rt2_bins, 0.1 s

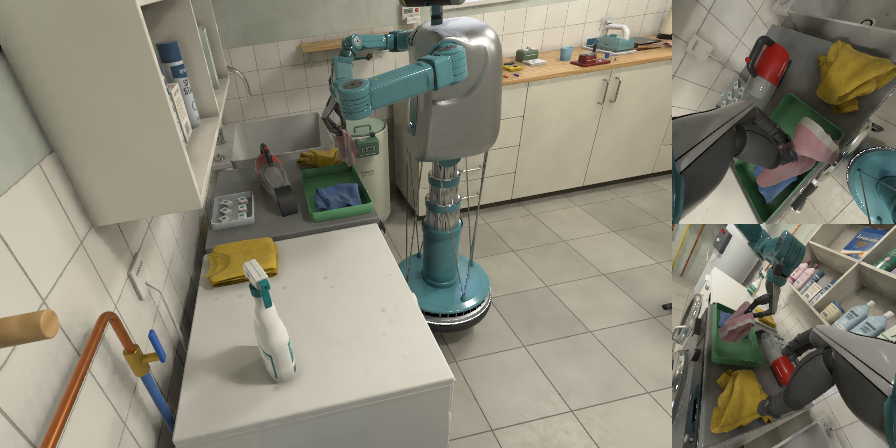R 396 -200 1120, 14 28 -95, 43 85 32, 78, tips 15 0 125, 21 93 125, 4 93 125. L 389 78 1049, -39 3 -92, -92 -6 38, 0, tips 15 -38 125, 21 -51 126, 5 -49 126. Base. Camera 300 1499 1555, 9 -84 -53, -99 -4 -10

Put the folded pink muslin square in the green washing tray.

0 128 128 128 128 128 128 48 128 128 128 128 128 128 128 128 128 124 129 125 129 128 135 255 128 128 128 128 128 128 128 128 128 128 128 128
